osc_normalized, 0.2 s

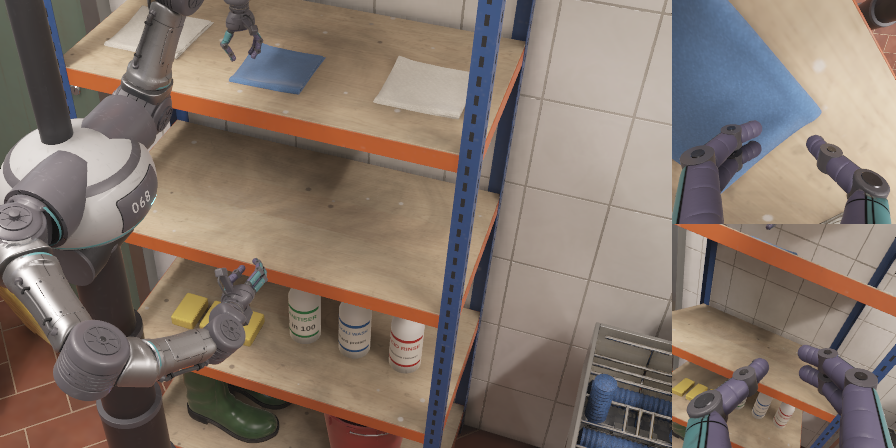R 290 29 1288, -16 98 -7, 89 18 43, 19, tips 0 -16 96, 8 15 97, -8 15 97. L 92 449 1425, 0 0 -100, -71 -71 0, 28, tips 0 20 96, 8 -19 96, -8 -19 96. Camera 796 -934 2342, -26 70 -66, 94 35 1

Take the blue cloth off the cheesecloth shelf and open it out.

[0.000, 0.000, 0.000, 0.000, 0.000, 0.000, 0.53, 0.000, 0.000, 0.000, 0.000, 0.000, 0.000, 0.000, 0.000, 0.000, -0.001, -0.026, -0.108, 0.000, 0.000, 0.000, 0.32, 0.000, 0.000, 0.000, 0.000, 0.000, 0.000, 0.000, 0.000, 0.000]
